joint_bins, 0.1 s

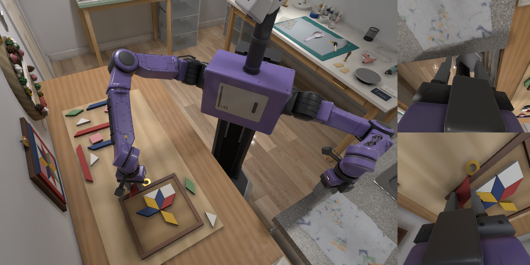R joints 122 43 42 93 92 78 -7, 539 -274 77, -1 -1 -100, -35 94 0, 33. L joints 139 104 60 133 -28 -144 122, 330 390 187, 0 0 -100, 53 -85 0, 55. Torso joints 751. Base. Camera 863 53 934, -61 -18 -77, -36 93 7

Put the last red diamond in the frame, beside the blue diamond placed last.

119 113 133 111 132 130 135 0 128 128 128 128 128 128 128 150 128 128 128 128
